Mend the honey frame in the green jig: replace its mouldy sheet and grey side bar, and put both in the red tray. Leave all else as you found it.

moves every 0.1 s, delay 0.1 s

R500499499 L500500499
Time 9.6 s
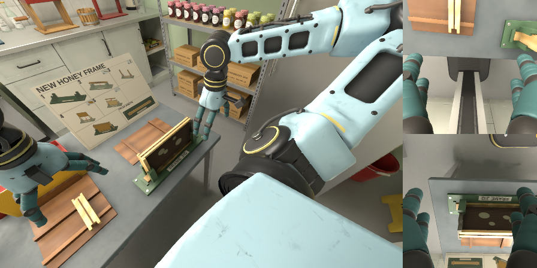C548 R510589343500600500442500418112t519434631i519566631m481566631r481434631e580517316 L429584286500600500558500582112t519566631i519434631m481434631r481566631e402541215 E445548

E507500
E525500
E552499
L501499498 E582499
E611498
L500499498 E635498
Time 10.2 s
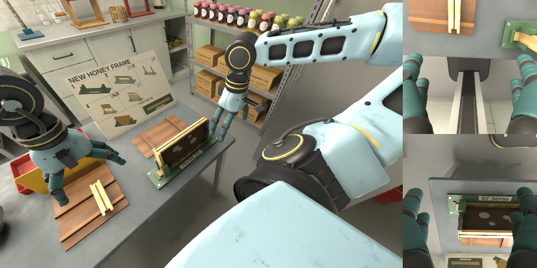C548 R529589340500600500429500430112t519434631i519566631m481566631r481434631e593517302 L439584297500600500571500570112t519566631i519434631m481434631r481566631e400541232 E455548

E654498
E665498
E668498
E664497
E652498
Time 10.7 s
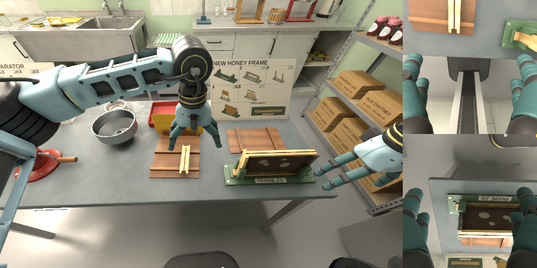C547 R598589288500600500400500502112t519434631i519566631m481566631r481434631e615517215 L504584322500600500600500498112t519566631i519434631m481434631r481566631e431541304 E501548

E633498
E608498
E578499
E546499
hold
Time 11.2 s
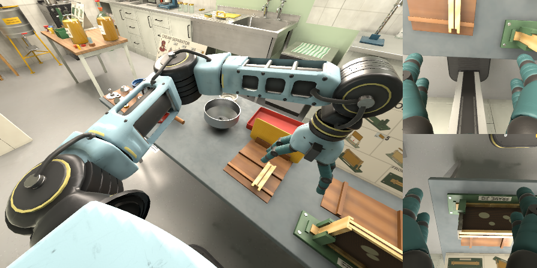C547 R611589214500600500424500565112t519434631i519566631m481566631r481434631e578518147 L561585299500600500576500435112t519566631i519434631m481434631r481566631e493541333 E541547

hold
hold
hold
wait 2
B500499499
B503495493
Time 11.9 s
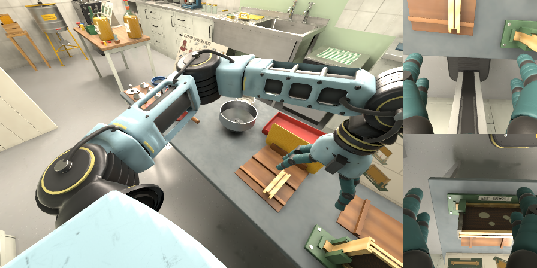C546 R609590205500600500429500570112t519434631i519566631m481566631r481434631e571518141 L566585295500600500571500430112t519566631i519434631m481434631r481566631e500541333 E545547

B508486481
B513475466
R503502498 B518465453
B522457442
B525450434
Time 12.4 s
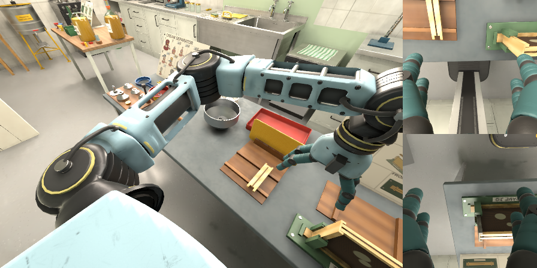C547 R610589205500600500429500570112t519434631i519566631m481566631r481434631e573518140 L566585295500600500571499430112t519566631i519434631m481434631r481566631e502542332 E545547

B526445428
B527443425
B527443424
B526445427
B524450433
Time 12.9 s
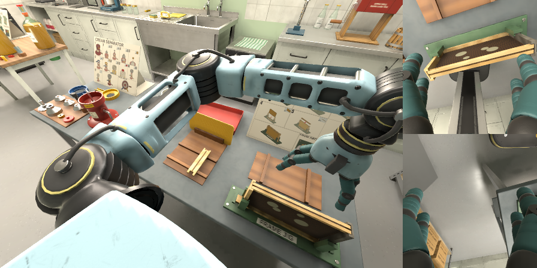C546 R609590205500600500429500570112t519434631i519566631m481566631r481434631e571518138 L565585294500600500571500430112t519566631i519434631m481434631r481566631e506541332 E545547

B522457442
B518465452
B513474464
B508484478
hold
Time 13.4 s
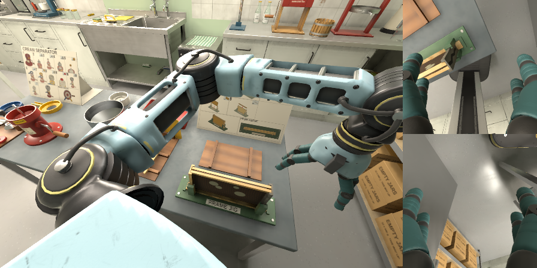C546 R608590206499600500429499570112t519434631i519566631m481566631r481434631e570518141 L565585295500600500571500430112t519566631i519434631m481434631r481566631e498541334 E545547

hold
hold
hold
hold
hold
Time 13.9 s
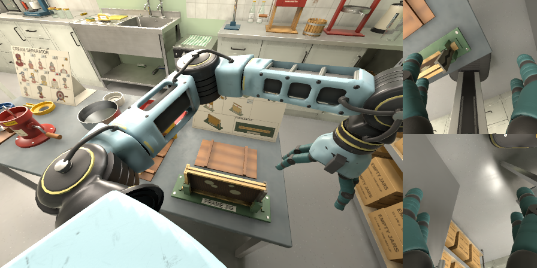C546 R609589205500600500429500570112t519434631i519566631m481566631r481434631e572518141 L566585295500600500571500430112t519566631i519434631m481434631r481566631e501541333 E545547

hold
hold
hold
hold
hold
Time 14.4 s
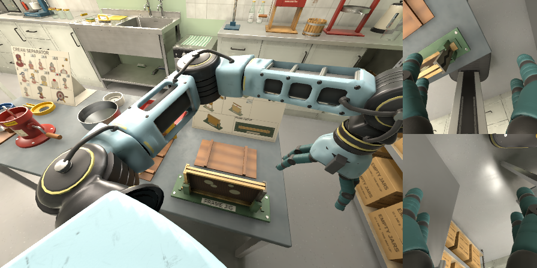C546 R609589205500600500429500570112t519434631i519566631m481566631r481434631e571518141 L566585295500600500571500430112t519566631i519434631m481434631r481566631e500541333 E545547

Re503505498
Re508520492
Re514535487
Re517544486
Re518545489
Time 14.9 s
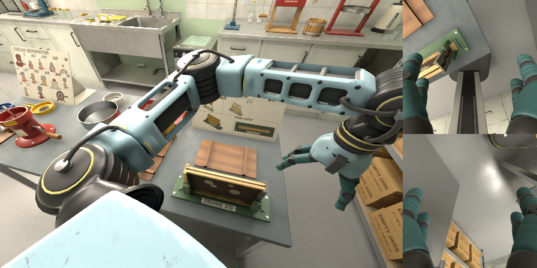C546 R609589205500600500429500570112t519434631i519566631m481566631r481434631e575527137 L566584295500600500571500430112t519566631i519434631m481434631r481566631e500541333 E545547

Re517543493
Re515539496
Re513534499
Re512532501
Re511530502
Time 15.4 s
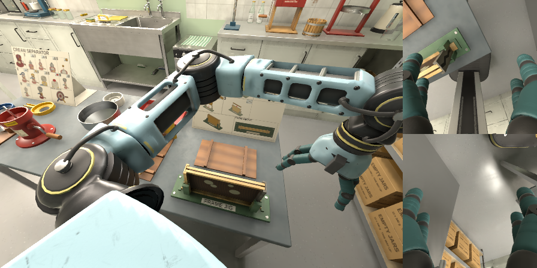C546 R609590205500600500429499570112t519434631i519566631m481566631r481434631e580544135 L565585295500600500571500430112t519566631i519434631m481434631r481566631e500542333 E545547

Re510529502
Re509524503
Rt500502500i500498500m500498500r500502500e508523504 Le500500500
R494500511500494500500t500512500i500488500m500488500r500512500 L489499509
R488501527500486500500 L476499520
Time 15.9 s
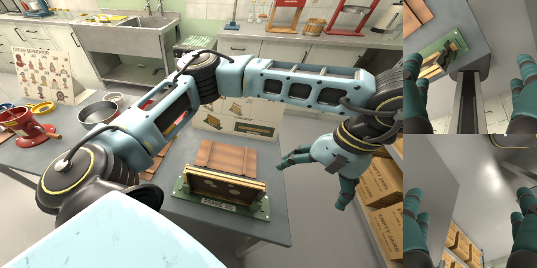C546 R609590206500600500429500570112t519435631i519565631m481565631r481435631e584554137 L565585295500600500571500430112t519566631i519434631m481434631r481566631e499541334 E545547

R482502541500479500500t500511500i500489500m500489500r500511500 L461500535
R478502549500475500500t500511499i500490499m500490499r500510499 L449500546
R476502551500473500500t500511500i500489500m500489500r500511500 L442500552
R475502550501472500500t500511500i500489500m500489500r500511500 L439499553
R474503549501472500500t500512500i500488500m500488500r500512500 L438499553
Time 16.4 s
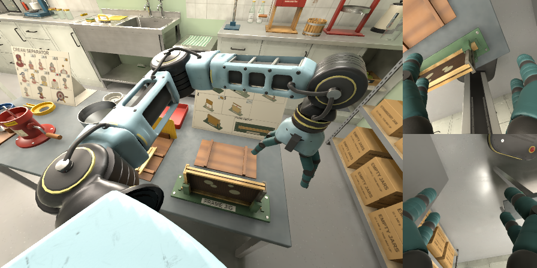C546 R603591221500600499412500547079t519453631i519549631m481549631r481451631e596552147 L550585309501600500571499430112t519566631i519434631m481434631r481566631e482544342 E545547

R473503549501473500500t500512500i500489500m500489500r500511500e532492551 L438500553
R472503549501473500500t500512500i500489500m500489500r500511500e528490556 L438500554
R471502548501473500500t500512500i500488500m500488500r500512500e524492556 L439500554
R469503547501472500500t500505500i500488500m500488500r500512500e519493559 L439499554
R468503546501472501500t500505500i500495500m500495500r500505500 L439499554
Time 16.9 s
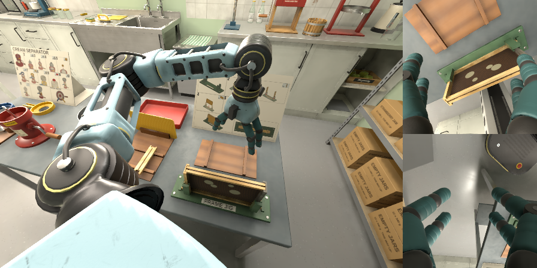C547 R590592245500600499400500503042t519472631i519531631m481531631r481469631e612548175 L522585334501600500571499430112t519566631i519434631m481434631r481566631e444548343 E545547

R467503545501472501500t500504500i500494500m500494500r500506500 L438499553
R466503544501473501500t500505499i500494498m500494498r500506498 L438499553
R465503543501473500500t500502500i500498500m500498500r500502500 L439499553
R464503542502472500500i500498500m500498500r500502500 L441500552
R463503541502472501500e491498557 L449500545
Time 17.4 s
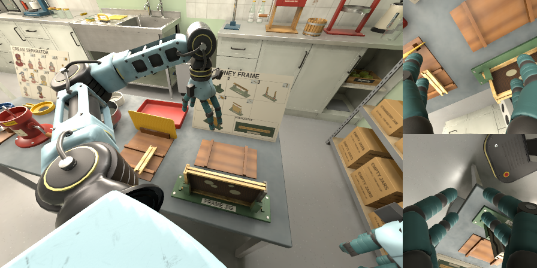C547 R576593264500600499407500463030t519477631i519524631m481524631r481476631e614546202 L496584358501600499571499430112t519566631i519434631m481434631r481566631e424551334 E545547

R462503541502472501500e487496555 L459499535
R462503540501473501500 L474499521
R461503539501473501500 L487499510
R460502537501473501500
R459502536502472501500
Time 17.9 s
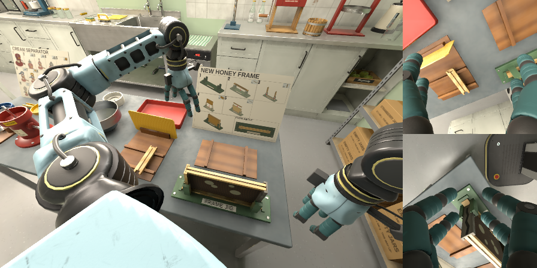C547 R560595282500600499430499428030t519477631i519523631m481523631r481477631e607546226 L482585370500600500571500430112t519566631i519434631m481434631r481566631e420551330 E545547

R458502536502472501500
R458502536502473501500
R460502533501474501500e466501539
R464502530501477500500e468499532
R474502521502483500500
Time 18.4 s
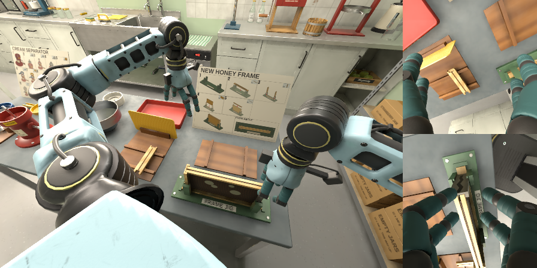C547 R542596297500600498464499407030t519477631i519523631m481523631r481477631e593546244 L482585370500600500571500430112t519566631i519434631m481434631r481566631e420551330 E545547

hold
hold
R500499499
hold
hold
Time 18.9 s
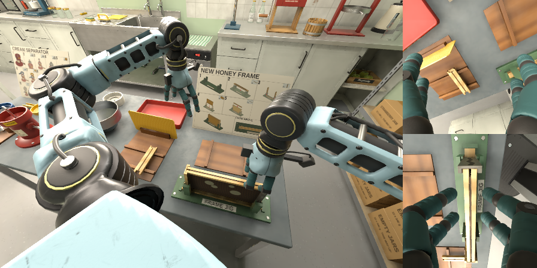C547 R537597301500600500475500403030t519477631i519523631m481523631r481477631e590546246 L482585370500600500571500430112t519566631i519434631m481434631r481566631e420551330 E545547

L499499499
hold
R500499498 L499498497
hold
hold
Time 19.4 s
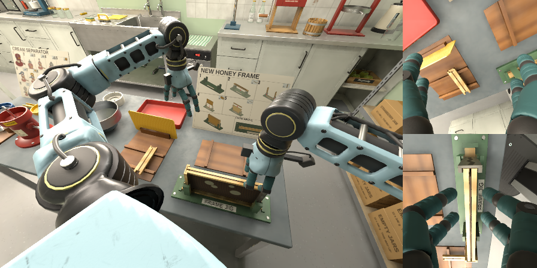C547 R537597301500600500475500403030t519477631i519523631m481523631r481477631e590546246 L482585369500600500571500430112t519566631i519434631m481434631r481566631e420551330 E545547

hold
R501509498 L500499499
R501518498
R501525497499499501500
R501525498
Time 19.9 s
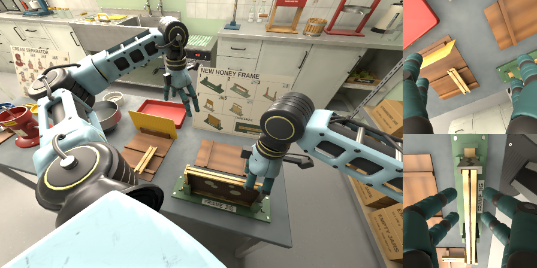C547 R537601301500600500475500403030t519477631i519523631m481523631r481477631e590549246 L482585369500600500571500430112t519566631i519434631m481434631r481566631e420551330 E545547

R501518498
hold
hold
hold
hold
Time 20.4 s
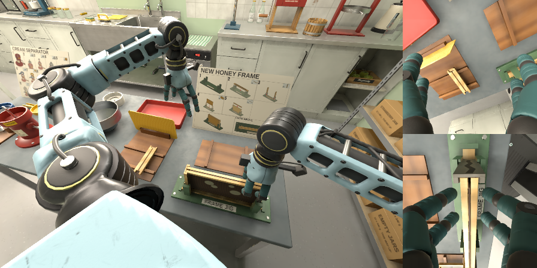C547 R537606301499600499476499403030t519477631i519523631m481523631r481477631e591551246 L482585369500600500571500430112t519566631i519434631m481434631r481566631e420551330 E545547

Rt500505500i500495500m500495500r500505500
hold
Rt500505500i500495500m500495500r500505500
Rt500505500i500495500m500495500r500505500
Rt500505500i500495500m500495500r500505500
Rt500505500i500495500m500495500r500505500
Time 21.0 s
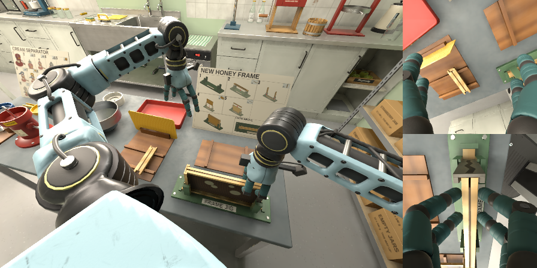C547 R537606301499600499476499403016t519484631i519516631m481516631r481484631e591551246 L482585369500600500571500430112t519566631i519434631m481434631r481566631e420551330 E545547

Rt500501500i500499500m500499500r500503500
Rt500504498i500494498m500494498r500505498
Rt500505498i500492497m500492497r500507497
Rt500505498
Ri500492497
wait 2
R500494498
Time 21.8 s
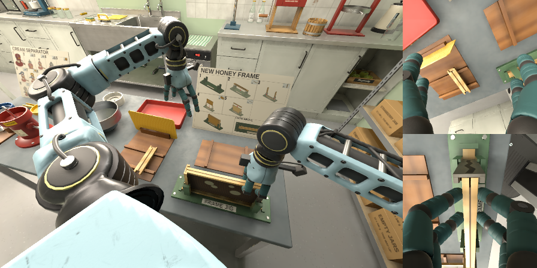C547 R537606301499600499476499403014t519485631i519515631m481515631r481485631e591551246 L482585369500600500571500430112t519566631i519434631m481434631r481566631e420551330 E545547

R501490498
R504488498
R508489497
R512491495
R515492494
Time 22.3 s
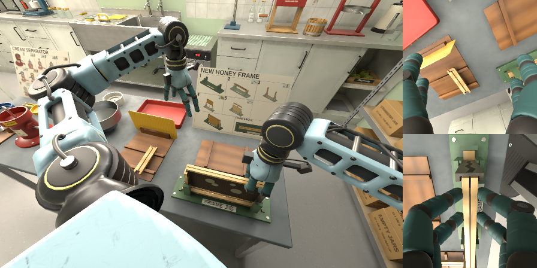C547 R539603301499600499476499403014t519485631i519515631m481515631r481485631e592550245 L482585369500600500571500430112t519566631i519434631m481434631r481566631e420551330 E545547

R516491494
R514489495
R509482497
R504477498e500486498
R502481498
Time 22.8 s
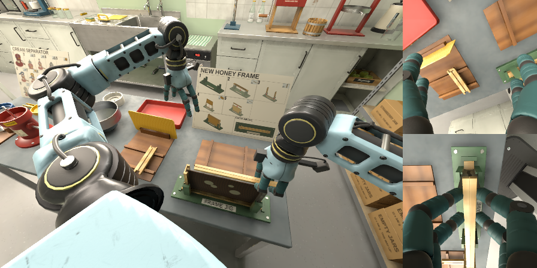C547 R544596299499600499476499403012t519486631i519514631m481514631r481486631e595547242 L482585369500600500571500430112t519566631i519434631m481434631r481566631e420551330 E545547

R501489498
hold
hold
R500499499
hold
R504499495 L503500494500496500500t500490500i500510500m500510500r500490500
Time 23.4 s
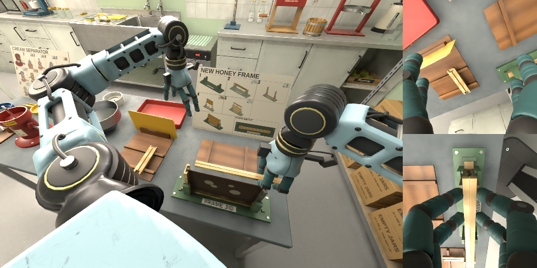C547 R545593299499600499476499403012t519486631i519514631m481514631r481486631e595545241 L482584369500600500571500430112t519566631i519434631m481434631r481566631e420551330 E545547

R516500484 L512502482500486500500t500488500i500512500m500512500r500488500
R531500470 L523505469500474500500t500489500i500511500m500511500r500489500
R545500458 L531507458500465500500t500489500i500511500m500511500r500489500
R554499450 L535508453500460500500t500489500i500511500m500511500r500489500
R557500447e534503435 L536508452500458500500t500489500i500511500m500511500r500489500
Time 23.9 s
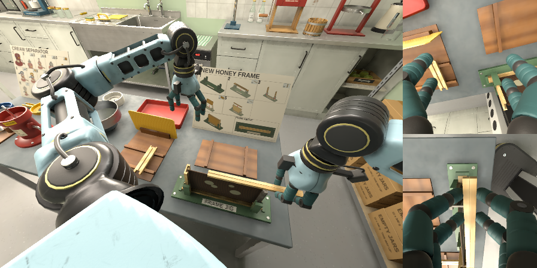C547 R558593287499600500476500403012t519486631i519514631m481514631r481486631e606547227 L491587357500600501592500461082t519548631i519450632m481450632r481550631e422551332 E545547

R557500446 L537509451499458500500t500489500i500511500m500511500r500489500
R557500446 L537509451499458499500t500489500i500511500m500511500r500489500
R557499446 L537509451499458499500t500489500i500511500m500511500r500489500e529497515
R557499446 L536509451500457499500t500488500i500511500m500511500r500489500e534496516
R557500446499500499500 L537509451500457500500t500488500i500512500m500512500r500488500e539494517
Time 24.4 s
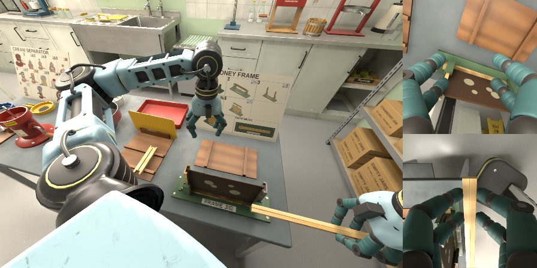C547 R583594265499600500476500403012t519486631i519514631m481514631r481486631e615549196 L508591337500600500597500523050t519532631i519465632m481465632r481535632e432551338 E545547

R557500447 L536509451500457500500t500487500i500512500m500512500r500488500
R552500451 L537509451499457499500t500494499i500513499m500513499r500487499
R543500459 L536509451499457499500t500494499i500506499m500506499r500494499
R531500470 L535509453499458499500t500497500i500506500m500506500r500494500
R517499483 L533508457500458500500t500496499i500505498m500505498r500495498
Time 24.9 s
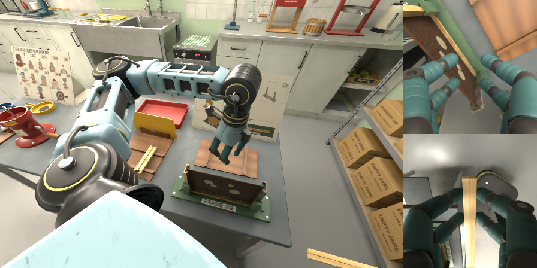C546 R604594246499600500476500403012t519486631i519514631m481514631r481486631e611551171 L523595316500600501564500577024t519519631i519479631m481479631r481521631e453549345 E545547

R507499493 L530507461500461499500t500499500i500502500m500502500r500498500
L526507465500468499500t500495499i500507498m500507498r500493498
L520506472499478499500t500501501i500500501m500500501r500500501
L512503483t500497499i500505499m500505499r500495499
L505501492t500503501i500498501m500498501r500502501
